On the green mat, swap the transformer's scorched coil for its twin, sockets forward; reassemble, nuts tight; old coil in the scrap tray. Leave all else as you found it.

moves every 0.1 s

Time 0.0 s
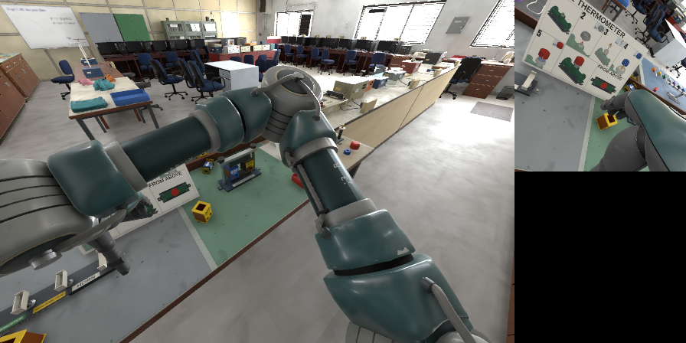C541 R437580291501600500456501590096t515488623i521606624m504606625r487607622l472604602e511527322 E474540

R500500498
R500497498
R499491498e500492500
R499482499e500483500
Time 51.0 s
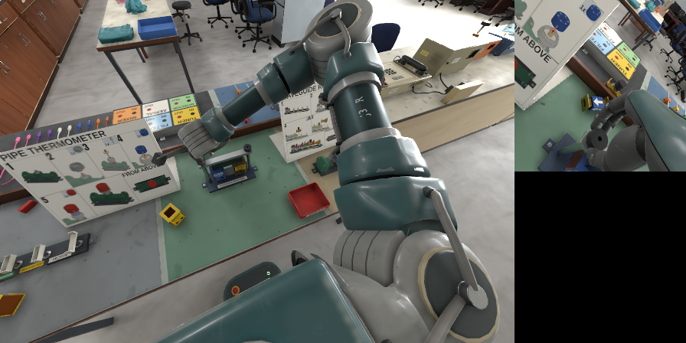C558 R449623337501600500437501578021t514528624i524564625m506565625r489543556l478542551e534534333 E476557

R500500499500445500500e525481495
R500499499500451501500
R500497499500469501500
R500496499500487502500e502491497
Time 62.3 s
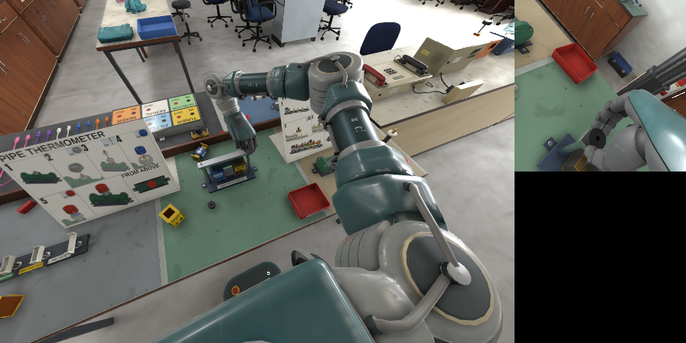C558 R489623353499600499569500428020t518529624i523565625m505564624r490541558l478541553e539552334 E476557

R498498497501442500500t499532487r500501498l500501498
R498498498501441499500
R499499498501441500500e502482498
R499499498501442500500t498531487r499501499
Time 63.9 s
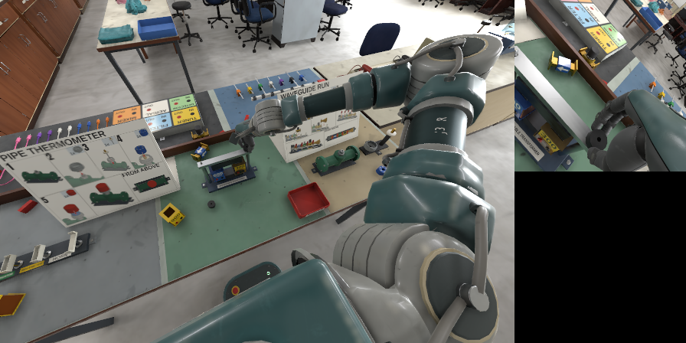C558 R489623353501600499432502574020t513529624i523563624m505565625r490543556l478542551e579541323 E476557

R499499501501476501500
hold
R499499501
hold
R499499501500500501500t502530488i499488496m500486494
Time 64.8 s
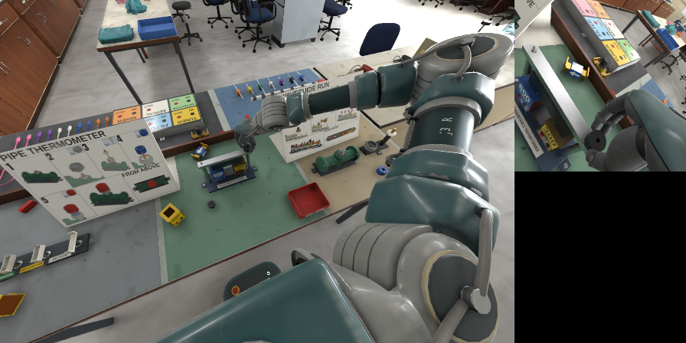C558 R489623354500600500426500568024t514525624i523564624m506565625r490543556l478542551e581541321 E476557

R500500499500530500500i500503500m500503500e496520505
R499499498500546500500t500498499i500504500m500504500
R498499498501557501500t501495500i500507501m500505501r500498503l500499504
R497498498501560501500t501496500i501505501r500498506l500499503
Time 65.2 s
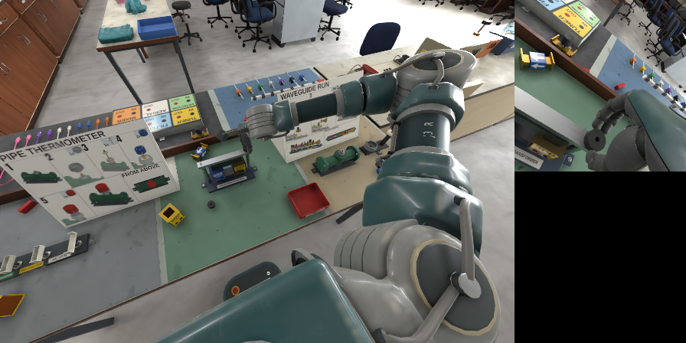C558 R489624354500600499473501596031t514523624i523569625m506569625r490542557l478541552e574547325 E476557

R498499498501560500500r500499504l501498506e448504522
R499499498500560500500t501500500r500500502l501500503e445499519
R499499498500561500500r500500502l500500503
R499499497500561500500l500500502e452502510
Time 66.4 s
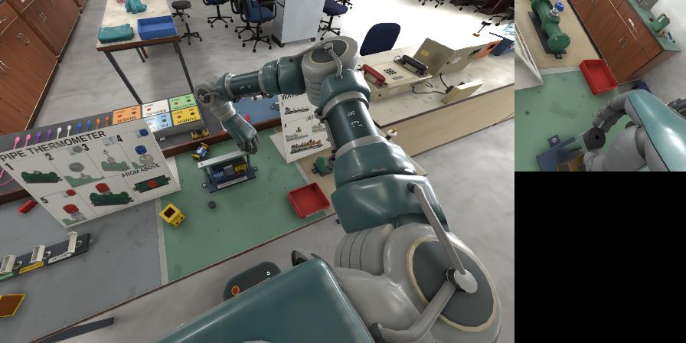C558 R489623353500600500579500438035t515521624i524572625m506571625r490540566l478539560e536547334 E476557

R500500498500559500500
R500499498500559500500
R500499498500560501500
R500500499500560501500
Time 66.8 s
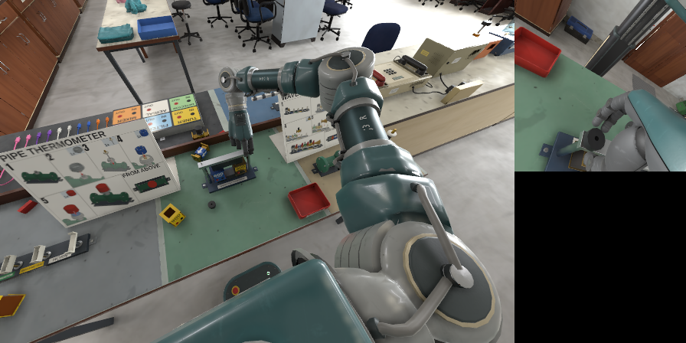C558 R489624353500600500508500400035t515521624i524572625m506571625r490540566l478539560e546551334 E476557

R500499499500560500500
R500499498501559500500
R500499498501559500500
R500500498501560501500
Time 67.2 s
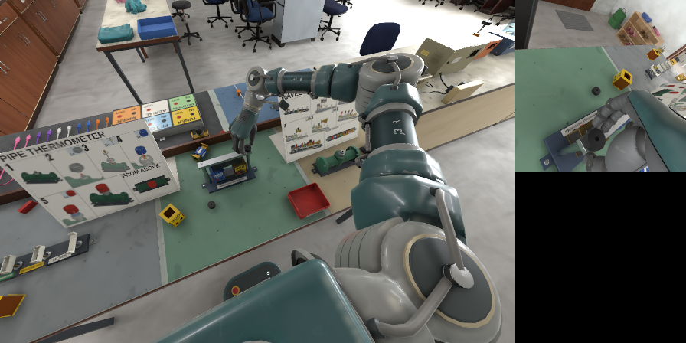C558 R489624353501600500432500427035t515521624i524572625m506571625r490540566l478539560e566551329 E476557

R499500498501556501500
R499499497501551501500
R498499497501543501500e522483486
R498499498501527501500
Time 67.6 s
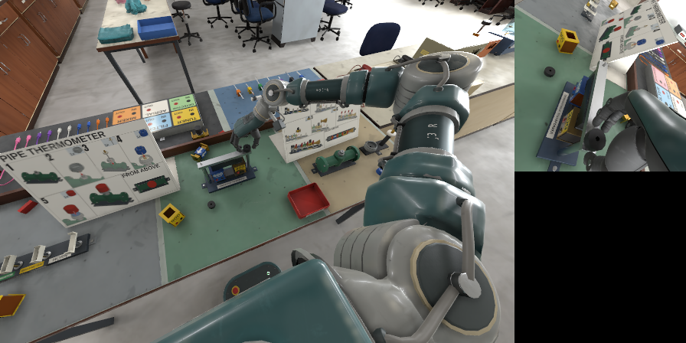C558 R489624354500600500401500490035t515521624i524572625m506571625r490540566l478539560e579546322 E476557

hold
hold
hold
hold
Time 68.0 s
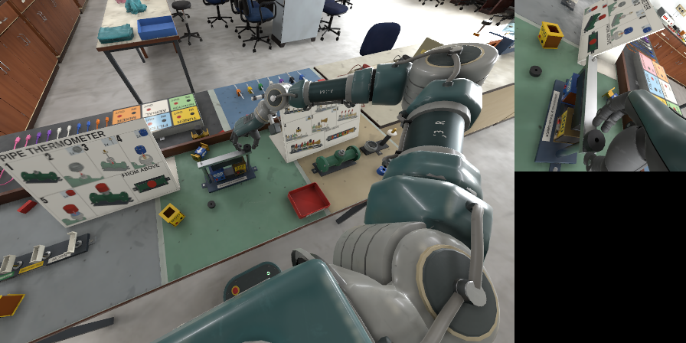C558 R489623354500600500400500499035t515521624i524572625m506571625r490540566l478539560e580544322 E476557

R500499497
Rt500503500i500496500m501496500
Rt500504500i500495500m501495500
Rt500504500i500495500m500495500
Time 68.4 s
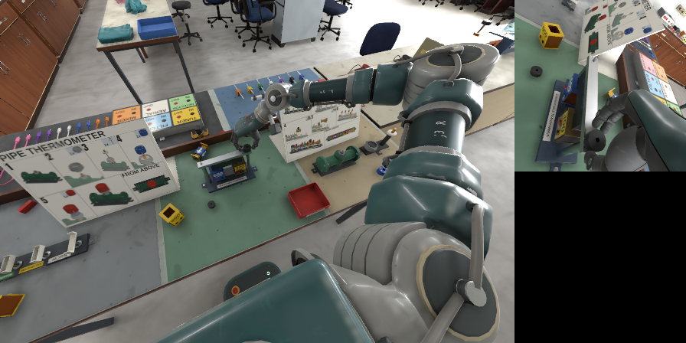C558 R489623353500600500400500499030t515524624i524569625m507568626r490540566l478539560e580544322 E476557

Rt500504500i500495500m500494500
Rt499500500i500495500m500494500
Rt500498500i500495500m500494500
Rt500501500i500499500m500498499
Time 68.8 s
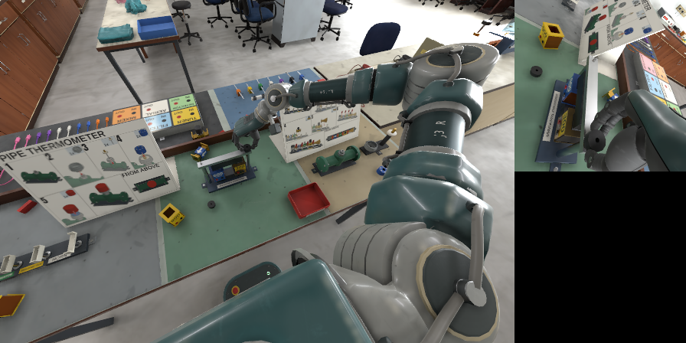C558 R489623353500600500400500499025t515524624i524564626m507564626r490540566l478539560e580544322 E476557

Rt501509499i499497499m500497498r500500499l501501499
Rt501516497i499495498m499494497r500500497l501500497
Rt501519495i499493497m499492496
R499499499500496500500t501517495i499492497m499491496r500500497l501500497
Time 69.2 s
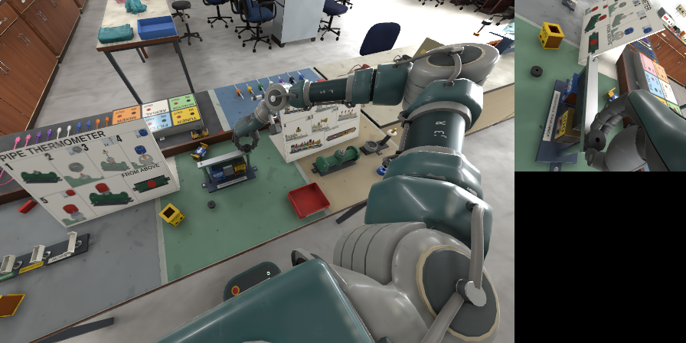C558 R489623353500600500400500499022t515527624i524563625m506564626r490540563l479539558e580544322 E476557

R499499499500479500500t501517495i499491497m500489496r500500497l501500497
R499499499500461500500
R499499499500449500500r500500497l500500498
R500499498500445500500i498491498r500501497l500500498
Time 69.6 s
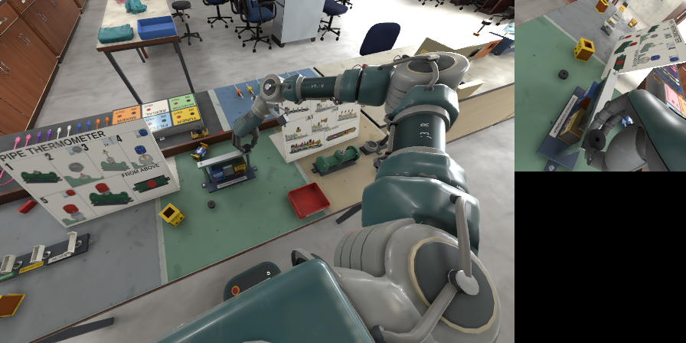C558 R489623354500600500410500456021t517527624i524563625m507563626r490540560l479539555e574549326 E476557

R500499498500443500500
R499499498500442499500t499517495m499490496r500501498l500501498
R499499499500442499500
R499499499500442499500
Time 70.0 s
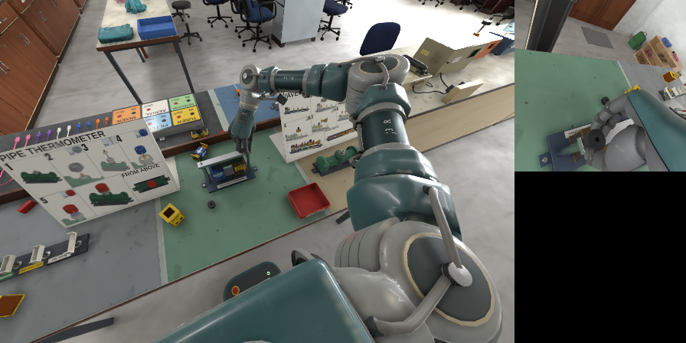C558 R489623353499600500469499405021t517527624i524563626m506563626r490541557l479540552e556552332 E476557

R499499499501442500500t498517495r500501499l500501499
R499499499501442500500
R499499499501442499500
R498499499501442499500r499501499l500501499e471488501
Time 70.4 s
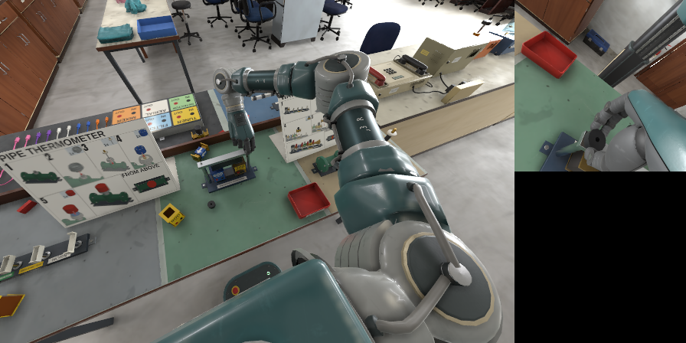C558 R489623353499600499546500411021t517527624i524563626m506563626r490542557l478541551e541552334 E476557

R498499499501442499500e476482500
R498499499501442500500
R498499499502442500500
R498499499502442500500
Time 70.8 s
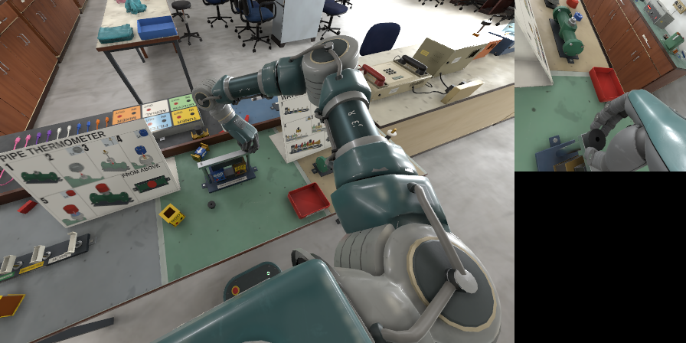C558 R490624353500600499596500470021t517527624i524563626m506563626r490542556l478542551e535546334 E476557

R498499499501441500500
R497499499501441500500t497516495r500501500e514480497
R497499499501442501500
R497498499501442501500
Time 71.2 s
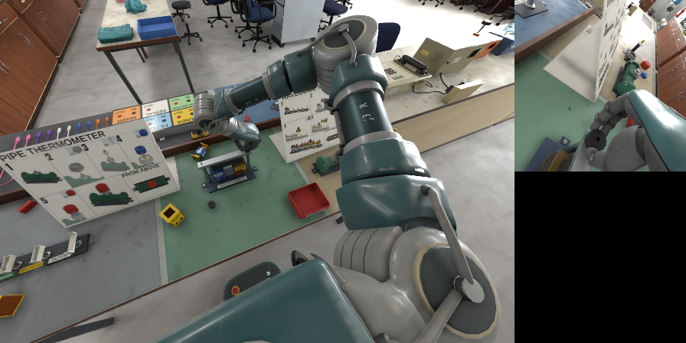C558 R490623354500600499588500548021t515528624i524563626m506564626r490543556l478542551e540539333 E476557

R497498498501442501500
R498499498501441501500e545497492
R498499498501441501500e554504489
R498499498500442500500e560514486
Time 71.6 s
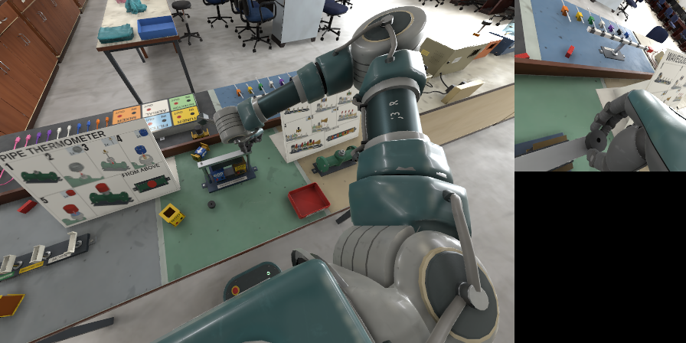C558 R489623354500600500527500596021t513527624i524562625m506564626r490543556l478542551e556537331 E476557

R499499498500442500500t502517496e561517481
R499499498500442500500e559516477
R500499498501446500500
R500499498500451500500
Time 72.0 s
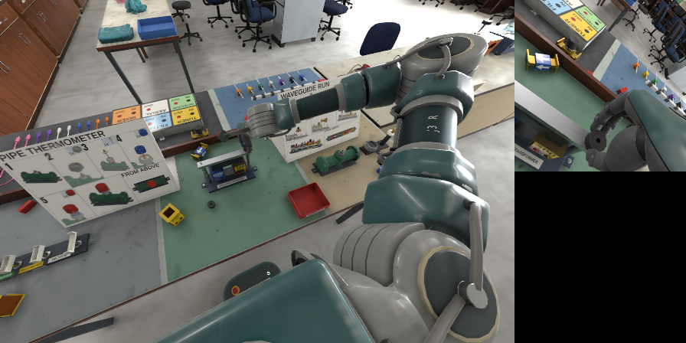C558 R489623353501600500451501587021t514527624i524562625m506563626r490543556l478542551e577542323 E476557

R500499498500460500500
R499499499500476501500
hold
hold
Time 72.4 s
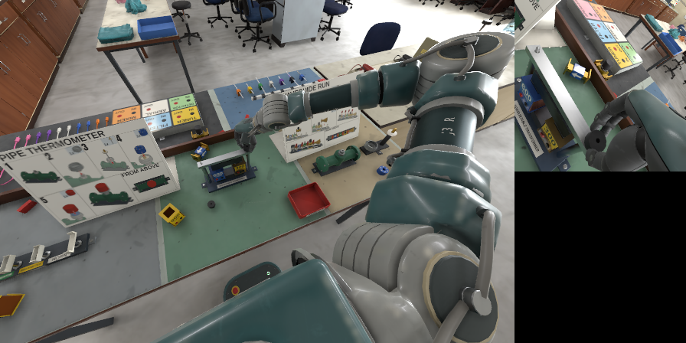C558 R489623353500600500422500563021t515526624i524562625m506563626r490543556l478542551e581540320 E476557

hold
R500500499500502500500t500512497i499495498m500494498
R500500499500505500500t500503500i500499500m500499500
R500500499500511500500t500499500i500501500m500501500e501510501
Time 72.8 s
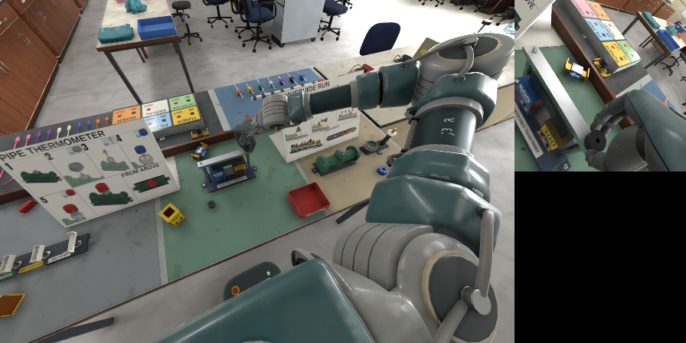C558 R489623354500600500425500566023t514525625i524563626m506564626r490543556l478542551e582540321 E476557

R500500499500519500500t500499500i500501500m500501500
R500501498500535500500t500499500i500502500m500502500e493521507
R499500498500550500500t500498500i500503500m500502500
R499500498500558500500t501494500i499508500m500507500r500499502l500499501
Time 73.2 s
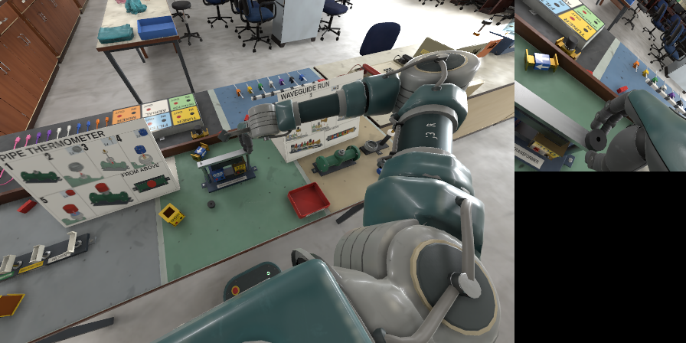C558 R489623354499600499469501595028t514523625i524566626m506567626r490543556l478542551e578547323 E476557

R498498499501560500500t501497499i499508499m500506499r501497503l501497503
R499499498500560499500i500505499r500499505l501498505e445499522
R499499498500561499500t500501500i500501500r500499504
R500499498500561499500l500500502
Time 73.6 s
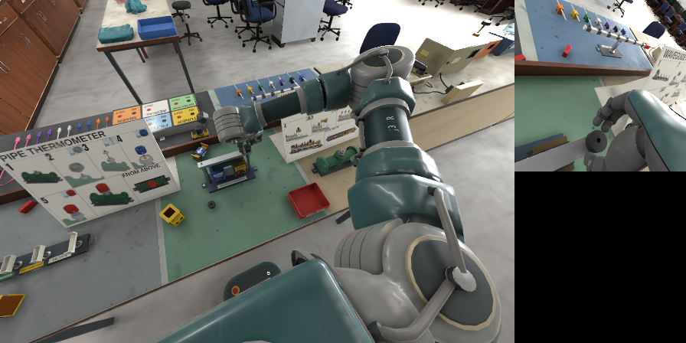C558 R489623354499600500550500587036t515521624i523572625m506572625r490541561l478539555e558549332 E476557

R500501497499560499500r500500502l500501503
R500500498499560500500r500500502
R499500498499560500500r500500502
R499499498500560500500r500500502l500500501
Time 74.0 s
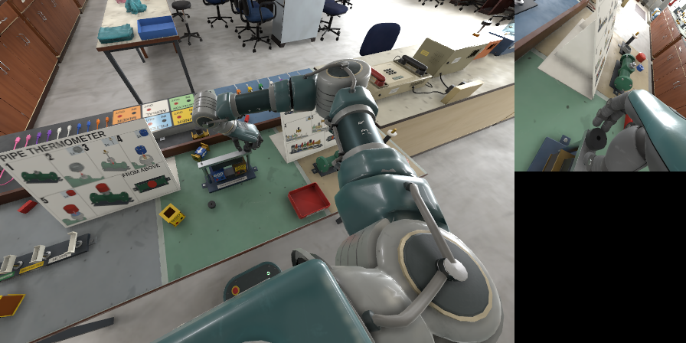C558 R489624353499600500598501522036t515521625i523572625m506572625r490541563l478540558e544555334 E476557

R499499498500560499500r500500502
R500500499500560500500r500500502
R500500499500560500500l501499501
R501499499500559500500e496472502
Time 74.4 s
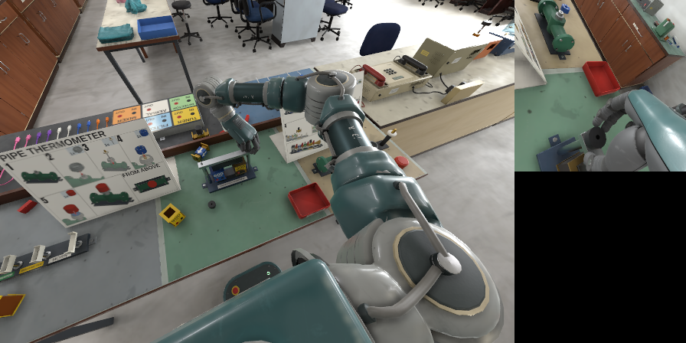C558 R489624353500600500582500442036t515521625i523572625m506572625r490541566l478539559e539560334 E476557

R501499498500559500500
R500497500501560500500
R500501498500560501500
R501500500500560501500
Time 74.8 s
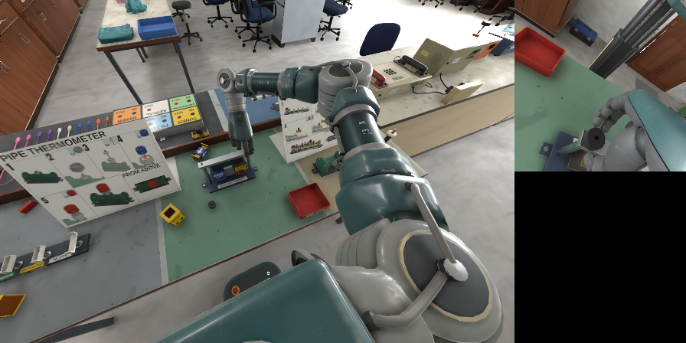C558 R489624353500600500513500401036t515521625i523572625m506572625r490541566l479539559e545555334 E476557

R501499499500560500500e541490494
R500500498500560500500
R499499498501560500500
R500500498501560501500
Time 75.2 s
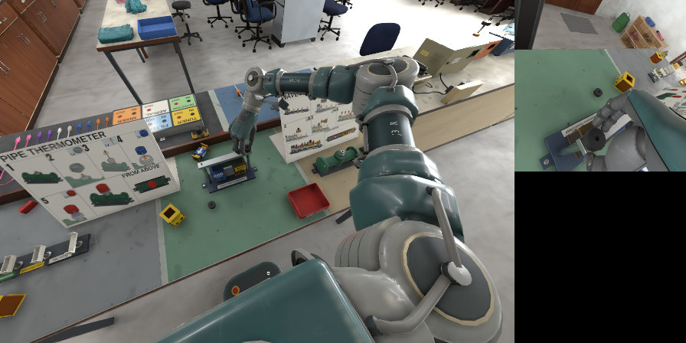C558 R489624353501600499435500424036t515521625i523572625m506572625r490541566l479539559e562552330 E476557

R501499498501559501500e549491479
R500500498501555501500
R499499498501551500500
R498499497501538501500
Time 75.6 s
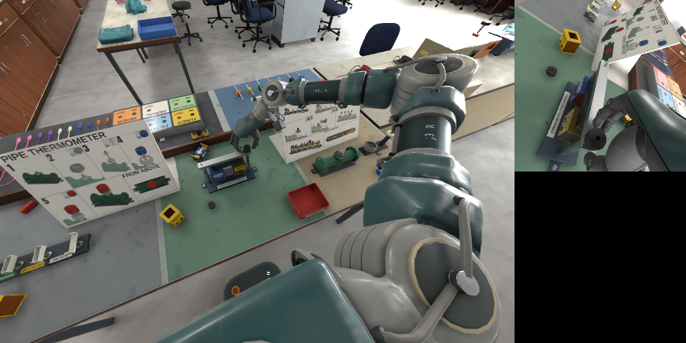C558 R489624354501600499401501489036t515521625i523572625m506572625r490541566l479539559e578548323 E476557

R498498497501520501500
hold
hold
R500500499500500500500
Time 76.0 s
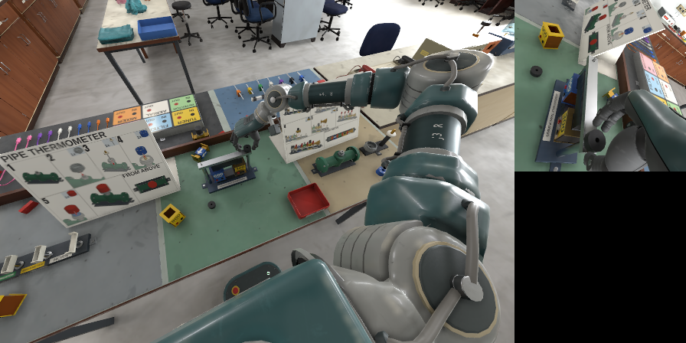C558 R489624354500600500400500499036t515521625i523572625m506572625r490541566l479539559e581546322 E476557

Rt500503500i500497500m500497500
Rt500506500i500495500m500495500
Ri500495500
Rt500505500i500495500m500495500
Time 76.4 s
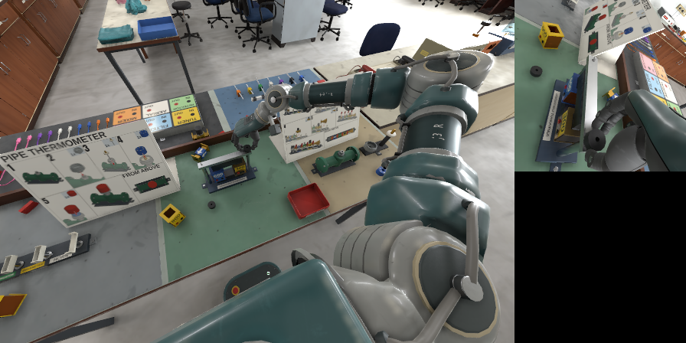C558 R489624354500600500400500499027t515525625i523567625m506567625r490541566l479539559e581546322 E476557

Rt500500499i500495500m500495500
Rt500499500i500495500m500495500
Rt500503500i500499500m501500500
Rt501511498i500497499m500498499r500500499l500500499
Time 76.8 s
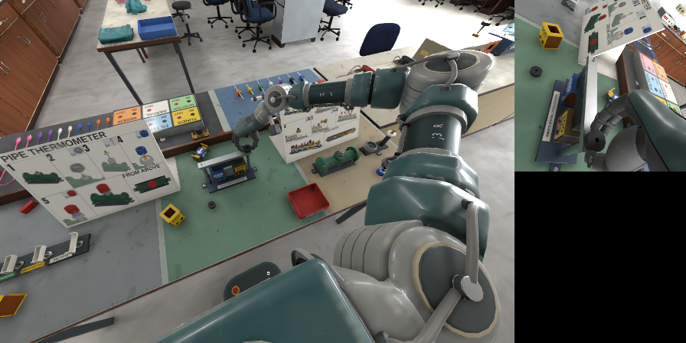C558 R489624354500600500400500499025t515525625i524565626m506564626r490541566l479539559e581546322 E476557

R500500498t502518496i499495498m500496498r500500497l500500497
Rt502520494i499492497m500493497l501500497
R499499498500497500500t501518495r500500497
R499499498500481500500t501518495i499490498m500492497r500500497l501501498
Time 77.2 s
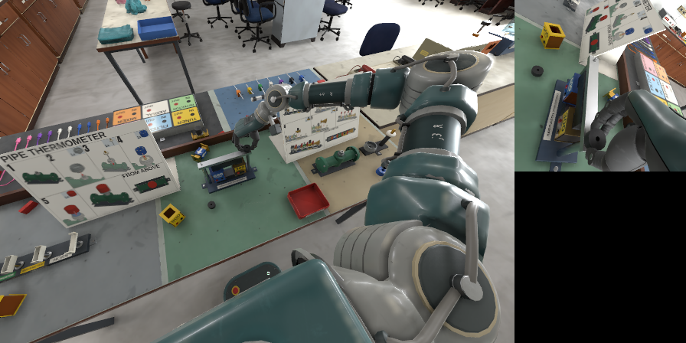C558 R489624354500600500400500496022t515528624i524564625m507565625r490541562l479539556e581546322 E476557

R499499498500463500500l501500498
R499499498500450500500m499491497r500500497l500500498
R499499498500444500500i498491497l500500498
R499499498500442500500r500501497l500500498
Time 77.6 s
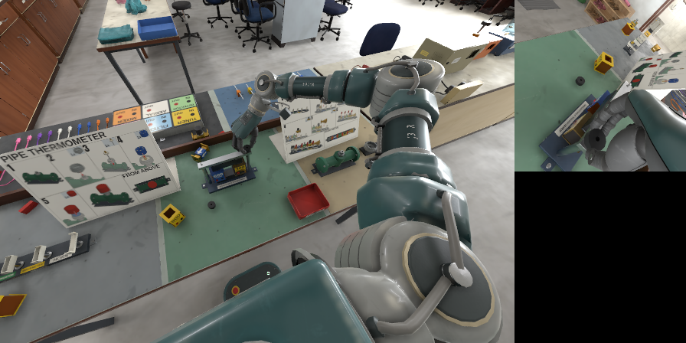C558 R489624353500600500426500433021t515527625i524564626m506564625r490540559l479540553e571552327 E476557

R499499498500442500500
R499499498501442499500m500492497r500501498l500501498
R499499498501442499500
R499499498501442499500r499501498
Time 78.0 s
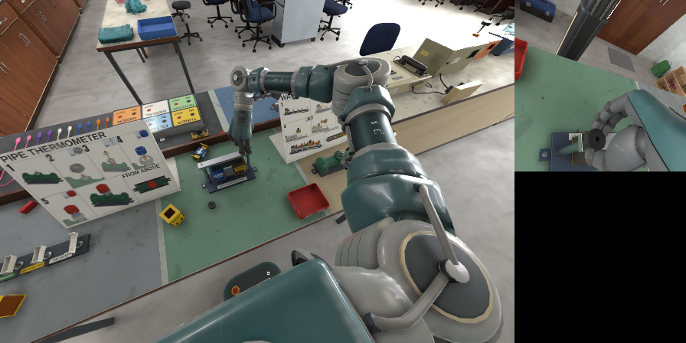C558 R489624353499600500496500400022t516527625i523564626m506564625r490541557l479540551e552554333 E476557

R499499499500442499500
R499499499501442499500m500493497r499501499l500501500e464493503
R499499499501442499500e470485501
R499499499501442500500
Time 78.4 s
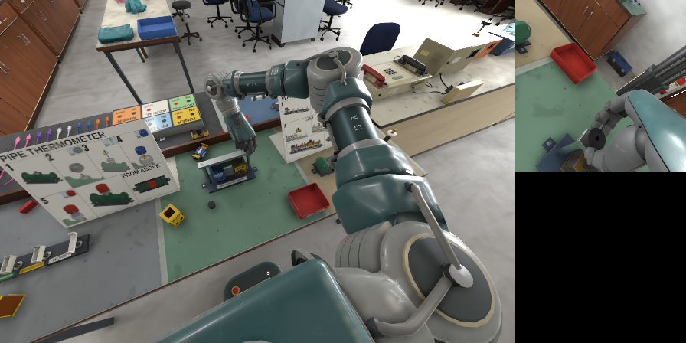C558 R489624353499600499569500427022t517528625i524565626m506564625r490542556l478541551e538551334 E476557

R499499499501442500500
R499499499501442500500
R499499499502442500500t498517495i499490497m500492497r500501500e501481498
R498499500502442500500
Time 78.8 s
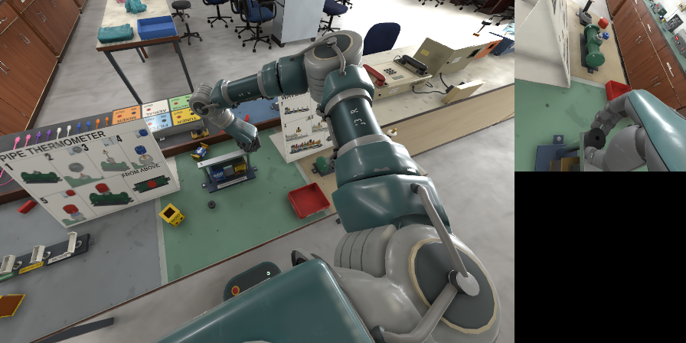C558 R490623353500600499600500498021t516528624i524565626m506564625r490543556l478541551e536544334 E476557

R498499500502442500500
R498499500501442500500
R498499500501441501500
R498499500501441501500
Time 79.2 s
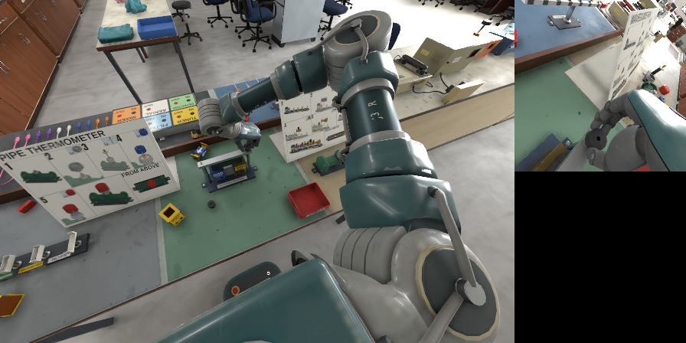C558 R490623354500600499571500570021t514529624i524564625m506565626r490543556l478541551e543538333 E476557

R498499499501442501500
R498499499501442500500e550500490
R498499499500442500500t503517495m500490496e560511486
R499499499500443500500
